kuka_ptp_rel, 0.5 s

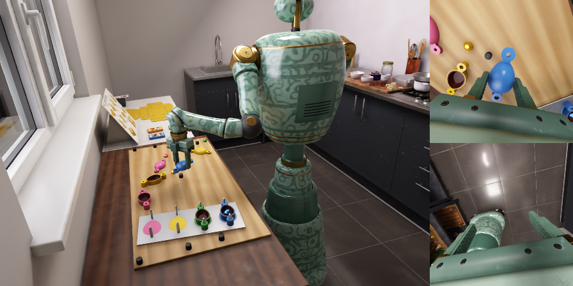R joints 22 10 -3 99 118 164 111, 434 -279 104, 0 0 -100, 0 -100 0, 110. L joints -44 6 81 112 94 -128 112, -75 566 100, 1 0 -100, -76 -65 0, 51. Torso joints 451. Base. Camera -1219 704 695, 89 -22 -40, -27 -96 -6

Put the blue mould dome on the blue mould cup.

R: PTP_REL {A1 -0.15, A2 -0.52, A3 0.43, A4 -0.20, A5 -0.04, A6 -0.75, A7 0.10}
L: PTP_REL {A1 -3.61, A2 -12.76, A3 14.35, A4 -7.92, A5 -0.27, A6 5.92, A7 -6.65}
L: GRIP(48.2)
SET_torso({t1 1.7})
